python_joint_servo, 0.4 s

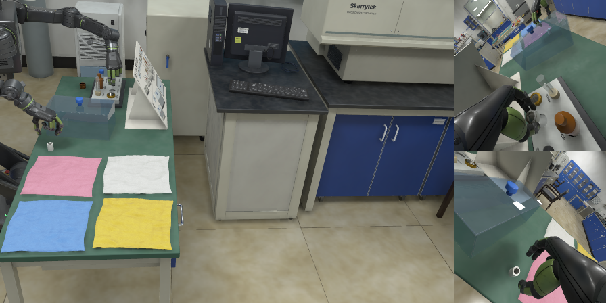R joints 98 146 -108 134 79 -48 -6, 178 -482 889, -1 0 -100, 99 -11 -1, 50, tips 15 14 124, 24 79 125, 6 79 125, -10 40 66, -22 39 59. L joints 78 17 -85 76 103 -59 -43, 492 -49 891, 0 0 -100, 7 100 0, 23, tips 15 -27 125, 24 -64 125, 6 -67 125, -10 -43 56, -22 -42 51. Torso joints 401. Base. Camera 217 -2219 1918, 33 77 -55, 94 -34 9
right.servo_j([1.705, 2.552, -1.892, 2.339, 1.374, -0.835, -0.103])
right.gripper.move(0.050)
right.move_thumb(0.015, 0.014, 0.124)
right.move_index(0.024, 0.079, 0.125)
right.move_middle(0.006, 0.079, 0.125)
right.move_ring(-0.010, 0.040, 0.066)
right.move_little(-0.022, 0.039, 0.059)
left.servo_j([1.365, 0.302, -1.486, 1.326, 1.792, -1.036, -0.745])
left.gripper.move(0.023)
left.move_thumb(0.015, -0.027, 0.125)
left.move_index(0.024, -0.064, 0.125)
left.move_middle(0.006, -0.067, 0.125)
left.move_ring(-0.010, -0.043, 0.056)
left.move_little(-0.022, -0.042, 0.051)
torso.move(0.401)
base.move(0.000, 0.000, 0.000)

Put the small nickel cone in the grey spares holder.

right.servo_j([1.706, 2.552, -1.893, 2.338, 1.374, -0.834, -0.104])
right.move_index(0.024, 0.080, 0.125)
right.move_middle(0.006, 0.080, 0.125)
right.move_ring(-0.010, 0.041, 0.065)
left.servo_j([1.320, 0.295, -1.503, 1.303, 1.773, -0.996, -0.778])
left.gripper.move(0.008)
left.move_thumb(0.016, -0.042, 0.121)
left.move_index(0.023, -0.057, 0.123)
left.move_middle(0.006, -0.059, 0.123)
left.move_ring(-0.010, -0.042, 0.056)
left.move_little(-0.021, -0.041, 0.051)
